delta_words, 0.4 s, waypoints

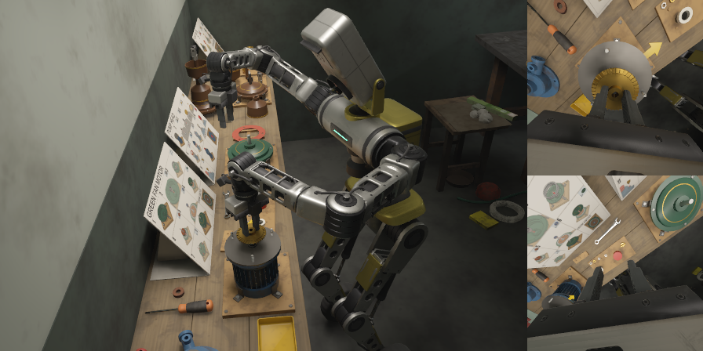R -184 712 1364, 0 100 0, 42 0 91, 44. L -103 831 939, 0 100 -1, 79 0 62, 26. Base. Camera 1064, -5 57 82, 100 8 0

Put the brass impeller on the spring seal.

R right 0 L down 3 close 25
